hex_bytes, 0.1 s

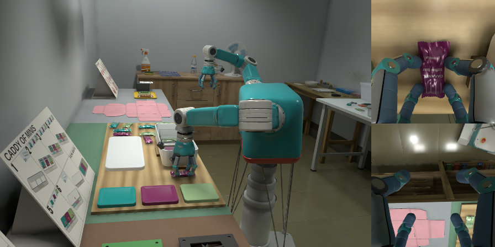R 151 331 1867, 0 100 0, -59 0 -81, 81, tips 0 -47 123, 47 0 123, 0 47 123, -47 0 123. L 17 513 1041, 0 100 -1, -82 0 58, 44, tips 0 29 122, 29 0 123, 0 -29 123, -30 0 123. Base. Camera 1323, 2 30 95, 100 -5 0

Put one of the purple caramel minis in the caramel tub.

8008008008008008005B28008008008008008008008008008008008008028037F3800800800C3F800800800800800800800800800800800800800800800
